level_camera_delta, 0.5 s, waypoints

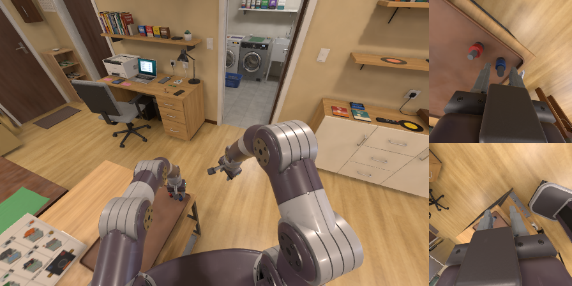R 56 630 449, -9 95 30, 58 29 -76, 40. L -207 876 475, 0 100 -1, 100 0 5, 43. Base. Camera 1687, 0 69 72, 100 0 0

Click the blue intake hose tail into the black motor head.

R500500500499501500500 L500524500500501501500 B500500499
